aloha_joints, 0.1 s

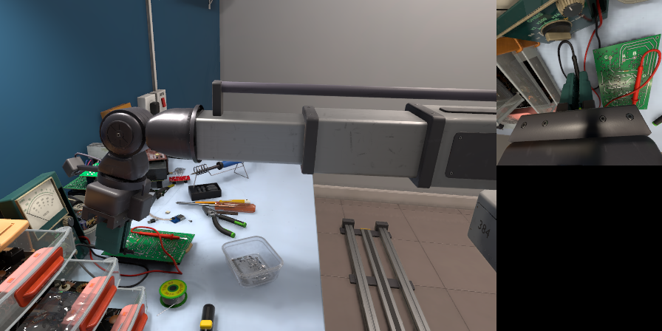R joints -4 129 129 8 -77 8, 746 74 64, 21 15 -97, -7 -98 -17, 6. Torso joints 521. Camera 464 497 378, 14 -92 -36, -99 -16 2
[-0.070, 0.129, 0.129, 0.138, -1.347, 0.140, 0.07, 0.521]

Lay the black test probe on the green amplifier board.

[-0.044, 0.127, 0.127, 0.005, -1.349, 0.139, 0.04, 0.521]
